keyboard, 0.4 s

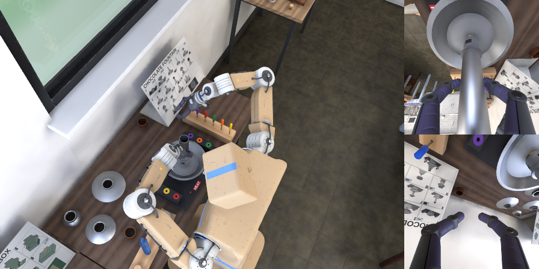R -42 1375 920, -62 78 3, -2 2 -100, 26, tips 0 -22 146, 0 21 147. L -14 1422 737, 28 81 51, -88 0 48, 38, tips 0 28 145, 0 -26 146. Base. Camera 1647, 4 87 50, 100 -5 0

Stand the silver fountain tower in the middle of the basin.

R> d5 r22 s30 i4 q13 l6 z34 thumb 0 -6 0 index 0 6 0 L> a17 r37 s29 q1 z15 thumb 0 19 3 index 0 -21 3
